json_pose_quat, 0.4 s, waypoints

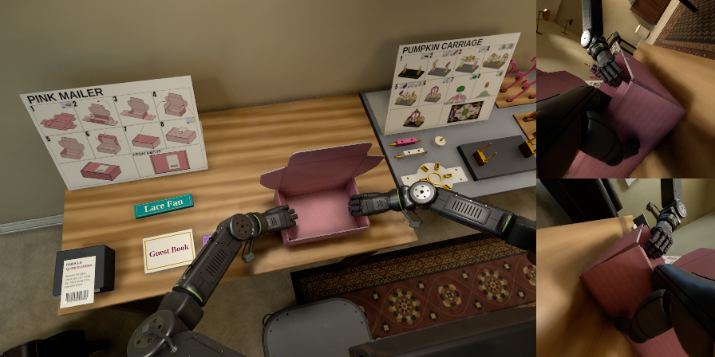R 433 -100 17, 28 26 -92, -7 97 25, 5, tips 10 30 103, 18 47 103, 4 47 104, -11 47 102, -24 50 92. L 430 132 38, 29 -30 -91, 4 95 -30, 18, tips 13 -27 103, 17 -58 105, 3 -58 105, -11 -57 102, -23 -57 92. Base. Camera 176 286 925, 41 -14 -90, -20 -98 6
{"right": {"position": [0.433, -0.100, 0.017], "rotation": [0.147, -0.017, 0.981, 0.129], "gripper": 0.005, "thumb": [0.010, 0.030, 0.103], "index": [0.018, 0.047, 0.103], "middle": [0.004, 0.047, 0.104], "ring": [-0.011, 0.047, 0.102], "little": [-0.024, 0.050, 0.092]}, "left": {"position": [0.430, 0.132, 0.038], "rotation": [0.147, -0.004, 0.977, -0.152], "gripper": 0.018, "thumb": [0.013, -0.027, 0.103], "index": [0.017, -0.058, 0.105], "middle": [0.003, -0.058, 0.105], "ring": [-0.011, -0.057, 0.102], "little": [-0.023, -0.057, 0.092]}, "base": [0.000, 0.000, 0.000]}

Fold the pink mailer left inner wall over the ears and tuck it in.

{"right": {"position": [0.432, -0.099, 0.006], "rotation": [0.149, -0.018, 0.979, 0.135], "gripper": 0.000, "thumb": [0.016, 0.051, 0.094], "index": [0.017, 0.040, 0.100], "middle": [0.004, 0.043, 0.102], "ring": [-0.011, 0.045, 0.101], "little": [-0.023, 0.049, 0.091]}, "left": {"position": [0.434, 0.134, 0.026], "rotation": [0.146, 0.014, 0.979, -0.145], "gripper": 0.001, "thumb": [0.015, -0.041, 0.099], "index": [0.017, -0.049, 0.103], "middle": [0.003, -0.052, 0.103], "ring": [-0.011, -0.055, 0.101]}}
